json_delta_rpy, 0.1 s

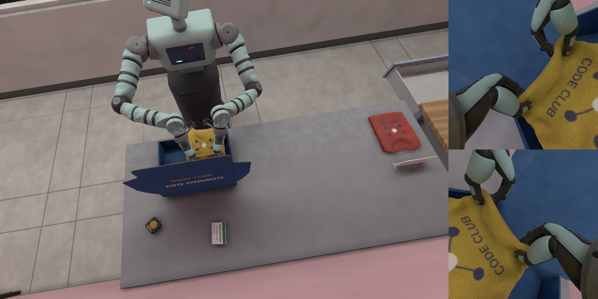R 636 -51 919, 13 3 -99, 96 24 14, 4, tips 15 34 103, 18 50 105, 4 51 105. L 636 72 919, 13 -3 -99, -96 24 -14, 3, tips 14 -34 102, 17 -50 104, 4 -50 104. Base. Camera 1046 90 1889, -40 1 -92, 17 98 -6

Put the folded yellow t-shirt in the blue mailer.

{"right": {"position": {"x": 5.0, "y": 0.1, "z": -5.8}, "grip": 0.00}, "left": {"position": {"x": 5.1, "y": -0.1, "z": -5.3}, "grip": 0.00}}
